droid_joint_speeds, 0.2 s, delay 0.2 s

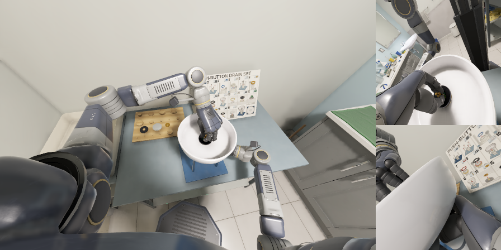R joints 58 10 -63 86 92 -74 -2, 404 5 138, -42 90 -14, 91 42 0, 15, tips 16 27 124, 16 67 125, 7 46 63, -10 43 56, -22 42 51. L joints 23 83 -81 82 117 -88 -74, 403 13 218, 0 0 -100, 69 73 1, 3, tips 18 -40 122, 23 -57 124, 6 -59 124, -10 -42 56, -22 -42 51. Torso joints 625. Base. Head 13 52. Camera 107 17 660, 60 14 -79, 23 -97 0

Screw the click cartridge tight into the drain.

[0.00, 0.00, 0.00, 0.00, 0.00, 0.00, 0.00, 1.00, 0.000, 0.000, 0.000, 0.000, 0.000, 0.000, 0.000, 0.000, 0.000, 0.000, 0.000, 0.000, 0.000, 0.000, 0.000, -0.01, 0.00, 0.00, 0.00, 0.00, -0.01, 0.00, 0.92, 0.003, 0.011, 0.001, 0.000, -0.008, 0.000, 0.000, -0.007, 0.001, 0.000, 0.000, 0.000, 0.000, 0.000, 0.000, 0.000, 0.000, 0.000, 0.00, 0.00, 0.00]
